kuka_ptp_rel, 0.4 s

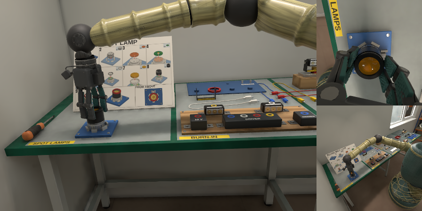R joints 111 -4 68 62 119 81 27, 830 239 75, 0 0 -100, 54 -84 0, 56. Torso joints 397. Base. Camera 62 479 367, 79 -51 -35, -56 -82 -7

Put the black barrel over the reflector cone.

PTP_REL {A1 3.29, A2 -1.43, A3 -5.91, A4 0.09, A5 6.57, A6 -3.31, A7 43.50}
GRIP(51.8)
